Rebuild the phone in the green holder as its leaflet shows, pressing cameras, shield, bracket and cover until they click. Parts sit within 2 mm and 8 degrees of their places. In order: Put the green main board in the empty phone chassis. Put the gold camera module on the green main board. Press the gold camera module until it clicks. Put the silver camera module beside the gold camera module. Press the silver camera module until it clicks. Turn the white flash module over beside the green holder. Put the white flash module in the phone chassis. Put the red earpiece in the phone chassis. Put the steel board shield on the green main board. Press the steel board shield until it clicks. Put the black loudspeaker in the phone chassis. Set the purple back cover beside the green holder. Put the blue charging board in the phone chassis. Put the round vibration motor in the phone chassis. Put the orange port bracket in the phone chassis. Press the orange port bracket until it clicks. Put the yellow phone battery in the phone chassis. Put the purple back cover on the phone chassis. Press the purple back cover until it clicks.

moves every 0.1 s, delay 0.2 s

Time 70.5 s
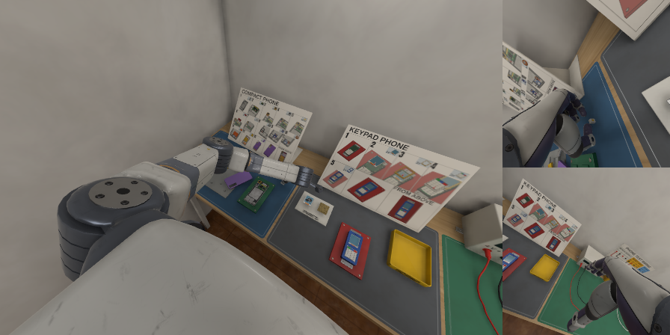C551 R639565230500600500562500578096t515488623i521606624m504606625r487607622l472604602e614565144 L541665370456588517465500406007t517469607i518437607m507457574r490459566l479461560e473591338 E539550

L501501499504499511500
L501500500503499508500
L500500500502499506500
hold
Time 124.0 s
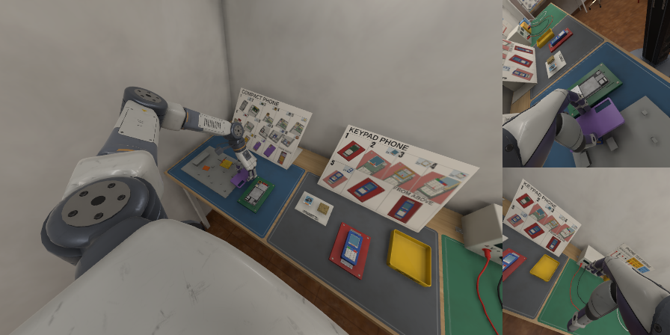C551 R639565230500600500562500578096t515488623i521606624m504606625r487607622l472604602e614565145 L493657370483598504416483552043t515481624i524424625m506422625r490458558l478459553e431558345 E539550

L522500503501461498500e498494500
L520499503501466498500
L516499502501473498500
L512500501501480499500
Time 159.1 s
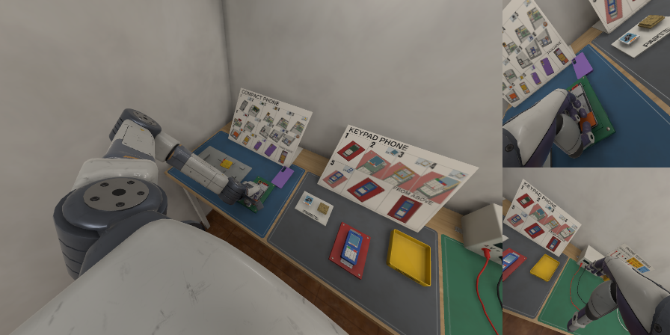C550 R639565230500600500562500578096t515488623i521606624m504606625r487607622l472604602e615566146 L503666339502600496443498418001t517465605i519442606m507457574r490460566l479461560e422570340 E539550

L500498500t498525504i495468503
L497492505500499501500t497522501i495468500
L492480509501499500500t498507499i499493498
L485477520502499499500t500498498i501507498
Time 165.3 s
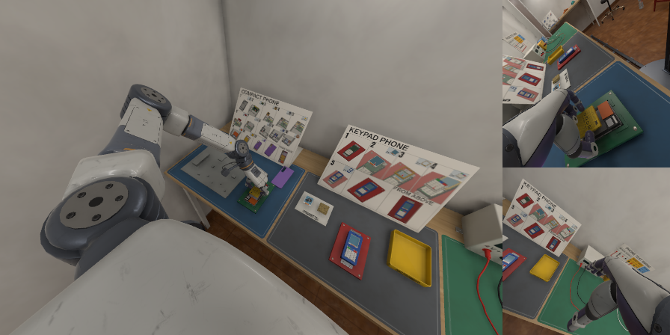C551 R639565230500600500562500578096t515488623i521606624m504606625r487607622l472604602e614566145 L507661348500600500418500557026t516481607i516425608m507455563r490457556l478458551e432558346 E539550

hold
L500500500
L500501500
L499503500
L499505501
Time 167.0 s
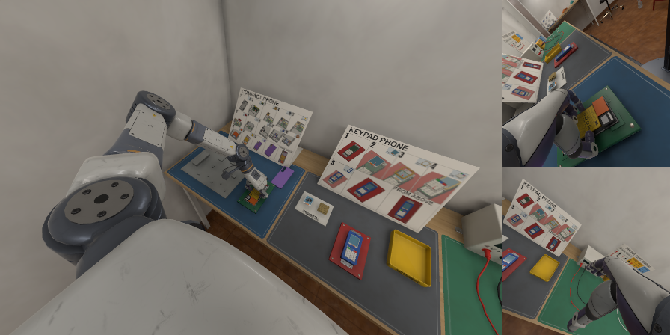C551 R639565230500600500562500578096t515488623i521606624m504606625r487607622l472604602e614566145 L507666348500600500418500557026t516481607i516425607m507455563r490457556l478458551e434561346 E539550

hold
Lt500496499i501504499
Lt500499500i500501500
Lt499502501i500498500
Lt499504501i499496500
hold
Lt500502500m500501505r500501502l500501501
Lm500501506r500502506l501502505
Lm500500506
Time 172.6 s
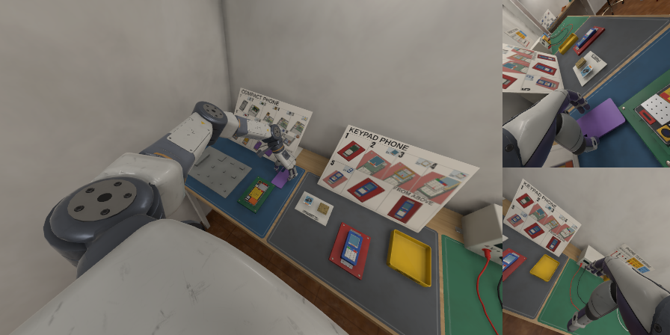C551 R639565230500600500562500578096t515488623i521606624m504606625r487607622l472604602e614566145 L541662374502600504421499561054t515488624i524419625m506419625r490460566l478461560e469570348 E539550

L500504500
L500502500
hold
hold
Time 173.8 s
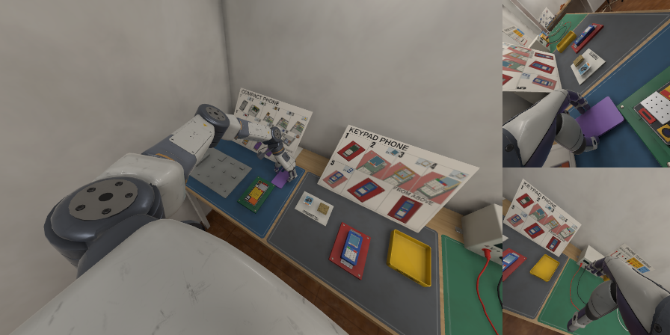C551 R639565230500600500562500578096t515488623i521606624m504606625r487607622l472604602e614566145 L541664374501600505421498561052t515486624i524419625m506419625r490460565l479461559e470571348 E539550

Lt500492499i500504499r500499498
L500501500t500491499i499505499m500504499r500499498l500499498
L499497500t501491499i499505500m500505499r500499498
L500492500t501491499i500504500m500506499r500499498l500499498
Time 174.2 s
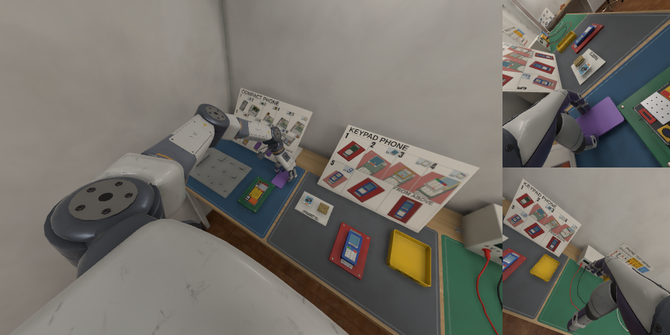C551 R639565230500600500562500578096t515488623i521606624m504606625r487607622l472604602e614566145 L541664374501600505421498561046t515483624i524422625m506421625r490459562l479460556e470571348 E539550

L500487500t501490499i500505500r500499498l500499498
L498483499t501488498m500507498r500499497
L491481493t501487498i499505499l500500498
L482483487499499500500r499499498l500500498
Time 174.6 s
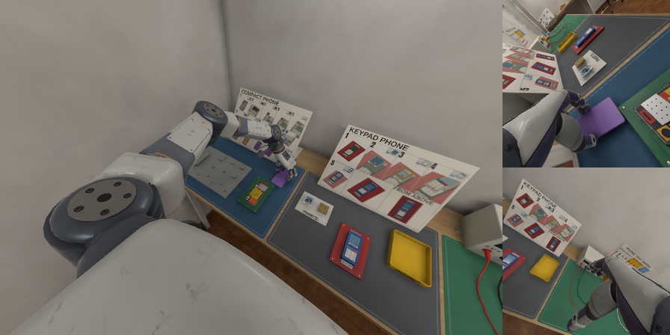C551 R639565230500600500562500578096t515488623i521606624m504606625r487607622l472604602e614566145 L541661374501600505421498561043t515482624i524424625m507422625r490458560l478459554e469569348 E539550

L471489480498498500500r499499498e465480504
L463494474498498500500
L458498470498498500500
L459499471498498500500
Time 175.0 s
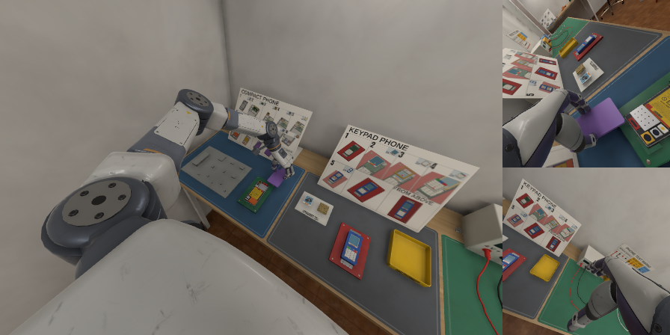C551 R639565230500600500562500578096t515488623i521606624m504606625r487607622l472604602e614566145 L534654369501600504420498560043t514482624i523425625m506422625r490457557l478459551e458561350 E539550

L464500474498499500500
L469501478498499500500
L475503482498499501500
L480505487498499501500
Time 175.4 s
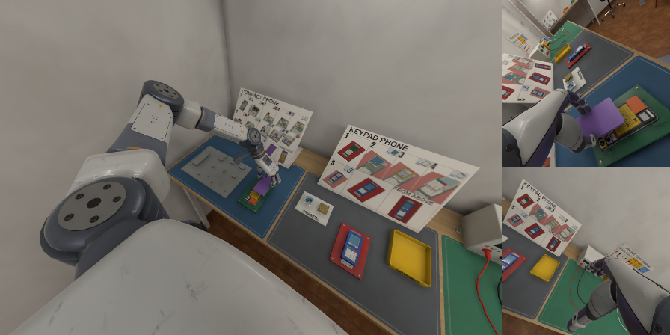C551 R639565230500600500562500578096t515488623i521606624m504606625r487607622l472604602e614566145 L517653357501600502418499558043t514482624i523425625m506422625r490457556l478459551e439556348 E539550

L489508492
L495509497
L499506500
hold
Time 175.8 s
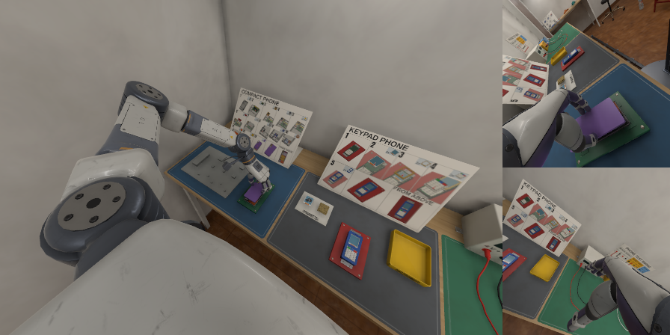C551 R639565230500600500562500578096t515488623i521606624m504606625r487607622l472604602e614566145 L508655350500600500418500557043t514482624i523425625m506422625r490457556l478459551e432555346 E539550

L501500500
hold
hold
L500502500
L500505500
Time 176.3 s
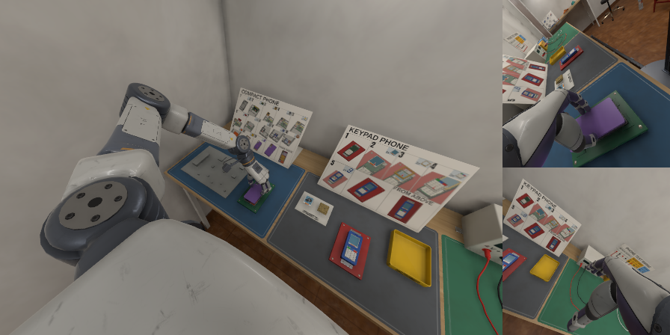C551 R639565230500600500562500578096t515488623i521606624m504606625r487607622l472604602e614566145 L508657350500600500418500557043t514482624i523425625m506422625r490457556l478459551e432556346 E539550

L501506499
L501506499500499500500
L500505500
L500504500
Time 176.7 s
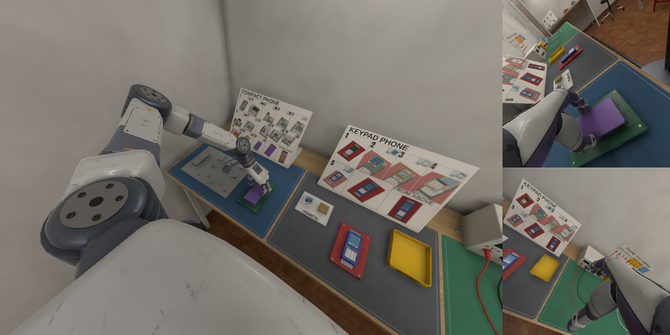C551 R639565230500600500562500578096t515488623i521606624m504606625r487607622l472604602e614566145 L508659350500600500418500557043t514482624i523425625m506422625r490457556l478459551e433557346 E539550

L500502500
L500502500
L500502500
hold
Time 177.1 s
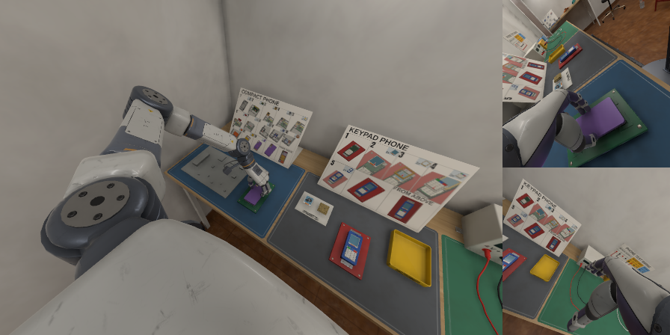C551 R639565230500600500562500578096t515488623i521606624m504606625r487607622l472604602e614566145 L508660350500600500417500556043t514482624i523425625m506422625r490457556l478459551e433558346 E539550

hold
L500501500499500500500t502488498
Lt501493499i500501500m500503500r500501502l500500501
Lt501502500i500496500m500498500r500502506l501501503
Lt501507500i500493500m500496500r500502508l501502505
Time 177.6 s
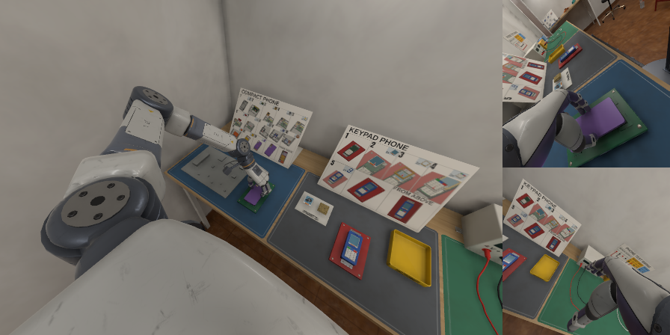C551 R639565230500600500562500578096t515488623i521606624m504606625r487607622l472604602e614566145 L508661350500600499417500556043t514482624i523425625m507422625r490457556l478459551e433558346 E539550

Lt501508500m500495500
Lt500508500r500501505
Lt500506500m500499500r500500502l500500502
Lt500504500
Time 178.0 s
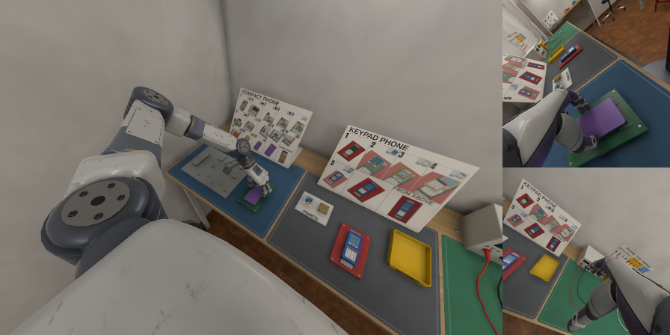C551 R639565230500600500562500578096t515488623i521606624m504606625r487607622l472604602e614566145 L508661350500600499417501556052t515485624i523419625m507419625r490459564l479461556e433559346 E539550

Lt500501500l500500502
L500498500t500498500
L500497500l501500502
L500497501
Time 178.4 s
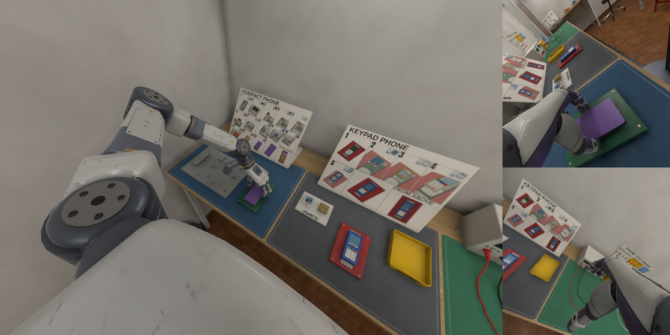C551 R639565230500600500562500578096t515488623i521606624m504606625r487607622l472604602e614566145 L508661350500600499417501556058t515491624i523418625m507418625r490459566l478461558e433559346 E539550

L499498501
hold
hold
Lt500498500i500502500m500502500
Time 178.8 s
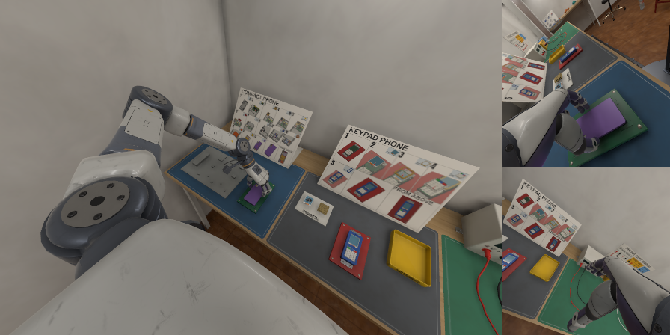C551 R639565230500600500562500578096t515488623i521606624m504606625r487607622l472604602e614566145 L508660350500600499417501556056t515489624i523418625m507418625r490459566l479461560e433558346 E539550

Lt500488500i500512500m500512500
Lt500488500
Lt500489500i500512500m500512500
Lt500490500m500505500
Lt500497500m500505500
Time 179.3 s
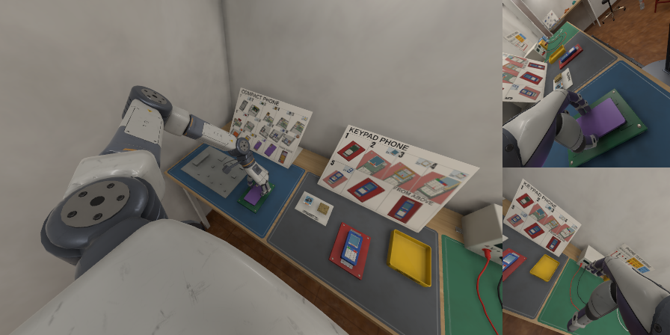C551 R639565230500600500562500578096t515488623i521606624m504606625r487607622l472604602e614566145 L508660350500600499417501556039t515481624i523427625m507427625r490459566l479461560e433558346 E539550

Lt500497500i500504500m500504500
Li500501500m500501500
Lt500493498i500503499m500502499r500500499l500500499
L500502500t500499500i500499500m499500500r500501500l500501500
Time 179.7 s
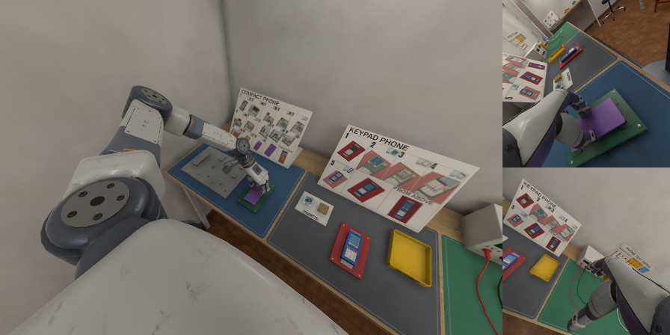C551 R639565230500600500562500578096t515488623i521606624m504606625r487607622l472604602e614566145 L508660350500600499417501556025t515474624i523433625m507434625r490459566l479461560e433558346 E539550

L500504500t500494498i500503499m500504499r500500499l500500499
L500506500t501490497i500505499m500506498r500500497l500500497
L500508500t501485496i499507499m500507498l501500497
L500509499i499505499r500500497l501499497
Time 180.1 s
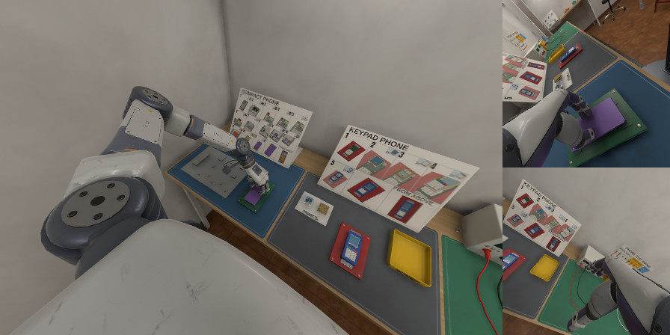C551 R639565230500600500562500578096t515488623i521606624m504606625r487607622l472604602e614566145 L508660350500600499417501556020t515470624i523435625m506435625r490460565l479461559e433558346 E539550

L500510499t501490498r500500497l501499498
L498510501t500499500l501499498
L497510502t499505502i501497502m500497502r500500497l500500498
L497511502t499507503i501496502m500496502l500500498
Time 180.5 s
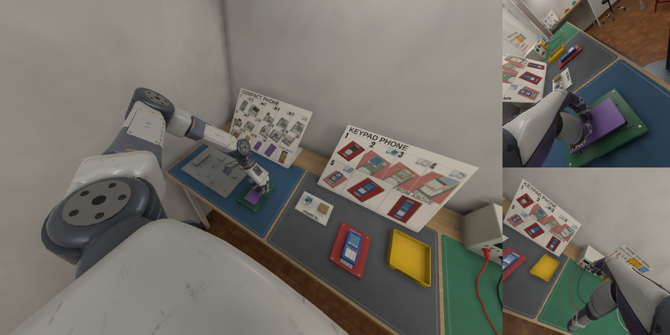C550 R639566230500600500562500578096t515488623i521606624m504606625r487607622l472604602e614566146 L509661350500600499417501556000t516457620i522443622m506443622r490460562l479460555e434559347 E539550

L497512502t499509503i501495502m500495502r500499498l500499498
Lt499510503l500499500
L497513501i501494502m500495502r500499501l500500501
Lt499511504i501493503r500500502l500501502
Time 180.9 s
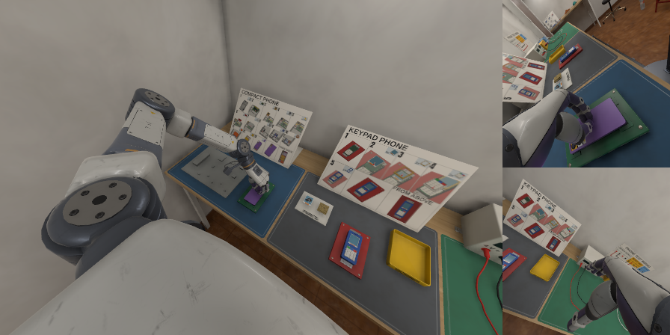C550 R639565230500600500562500578096t515488623i521606624m504606625r487607622l472604602e615566146 L509661351501600499417501556000t517457621i523444622m506442623r490460559l479460553e434560347 E539550

Lm500495503r500500503l501501503
Lt499511504r500500503
Lt499512504l501500502
Lr500500502l500500502
hold
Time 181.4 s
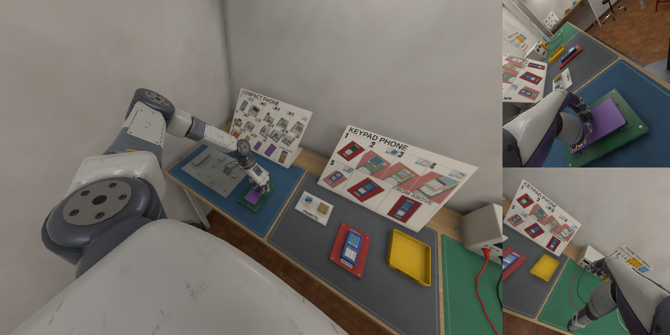C550 R639565230500600500562500578096t515488623i521606624m504606625r487607622l472604602e615566146 L509661351501600499417501556000t517457621i523444622m506442623r490459562l479460556e434560347 E539550

Lm501494503
Lr500500501
hold
Ll500500501
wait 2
L499500502
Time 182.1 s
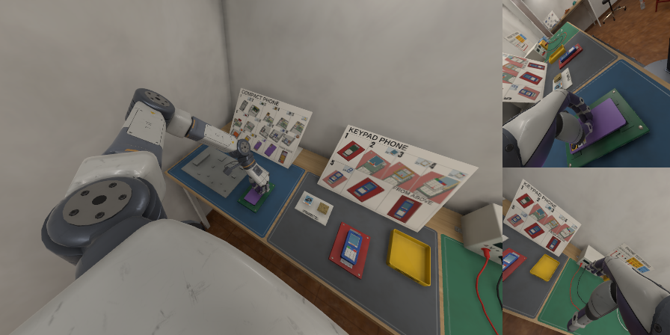C550 R639565230500600500562500578096t515488623i521606624m504606625r487607622l472604602e615566146 L509661351501600499417501556000t517457621i523444622m506442623r490459564l478460558e434560347 E539550

L497496502t498518505i501486505m500488504r500501501
L498484501t499529504i501477504m500474504l501501501
L498470499t500538500i500463500m500464501r500500502
L500461499t500535498i500465497m500465498r500500501e483482495
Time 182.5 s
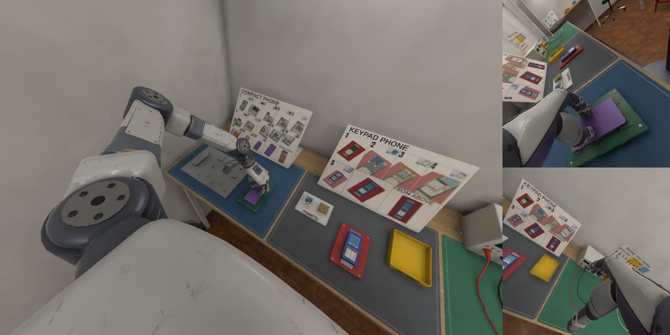C551 R639565230500600500562500578096t515488623i521606624m504606625r487607622l472604602e614565145 L508660350500600499417501556023t515471625i524433627m506433626r490460565l478460558e433558346 E539550

L500462499t500524496e483486494
L500468500e485489494
L500474501
L500483501
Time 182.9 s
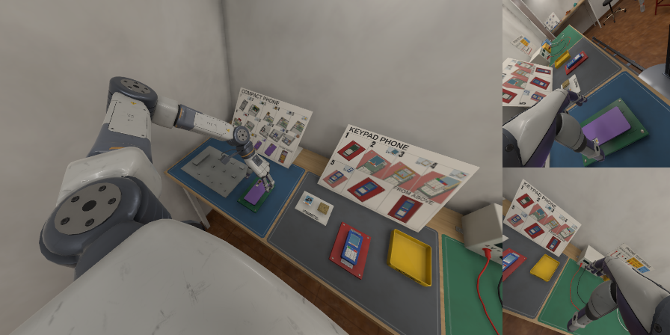C551 R639565230500600500562500578096t515488623i521606624m504606625r487607622l472604602e615565145 L508644350500600499417501556096t515510624i524395625m506395625r490460566l479461559e427552345 E539550

L501488501
L500494499
L500498500
hold
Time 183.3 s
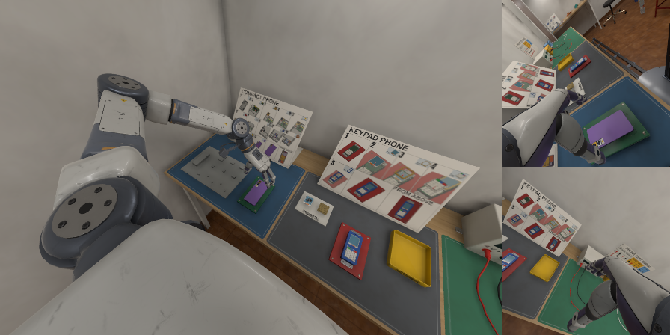C551 R639565230500600500562500578096t515488623i521606624m504606625r487607622l472604602e614566145 L508637350500600499417501556096t515512623i524394624m506394625r490460566l479461559e424549343 E539550

hold
hold
hold
hold
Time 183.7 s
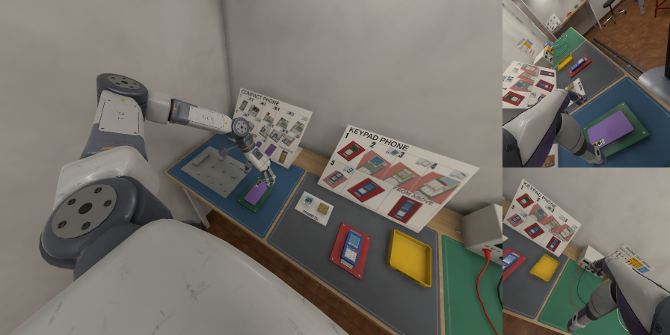C551 R639565230500600500562500578096t515488623i521606624m504606625r487607622l472604602e614566145 L508637350500600499417501556096t515512623i524394624m506394625r490460566l479461559e423549343 E539550

hold
hold
hold
hold
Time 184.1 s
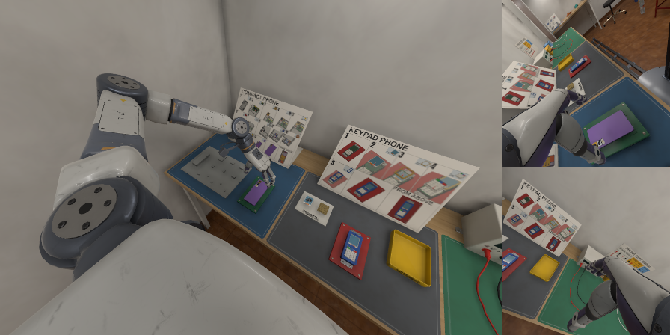C551 R639565230500600500562500578096t515488623i521606624m504606625r487607622l472604602e614566145 L508637350500600499417501556096t515512623i524394624m506394625r490460566l479461559e423549343 E539550

hold
hold
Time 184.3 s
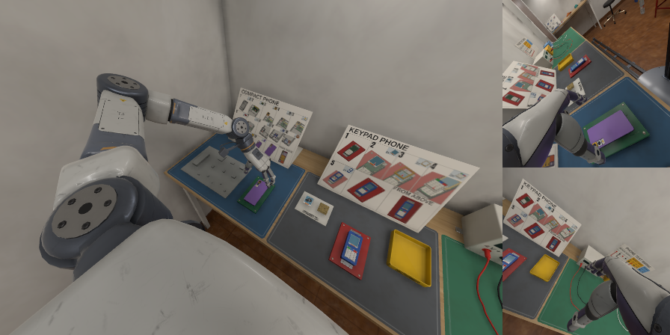C551 R639565230500600500562500578096t515488623i521606624m504606625r487607622l472604602e614566145 L508637350500600499417501556096t515512623i524394624m506394625r490460566l479461559e423549343 E539550

hold
hold
hold
hold
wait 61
done
